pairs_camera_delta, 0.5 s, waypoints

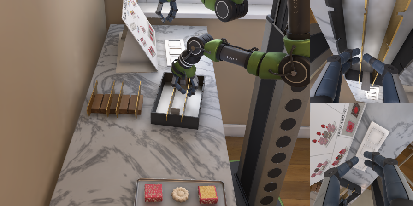R 55 -400 1726, 0 81 59, 85 -31 43, 12, tips 0 -15 145, 12 14 146, -12 14 146. L 124 -46 1425, 16 69 70, -97 -2 25, 6, tips 0 13 144, 12 -11 147, -12 -11 147. Base. Camera 1725, 0 -80 -59

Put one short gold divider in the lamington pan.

R: position x=+0 y=+0 z=+0 grip=-1 thumb thumb_x=+0 thumb_y=+0 thumb_z=+0 index index_x=+0 index_y=-1 index_z=+0 middle middle_x=+0 middle_y=-1 middle_z=+0 | L: position x=-189 y=-16 z=-15 rotation rx=-2.8 ry=-5.1 rz=-0.3 grip=+5 thumb thumb_x=+0 thumb_y=+3 thumb_z=+1 index index_x=+0 index_y=-3 index_z=+0 middle middle_x=+0 middle_y=-3 middle_z=+0 | base forward=+0 left=+0 turn_left=+0.0
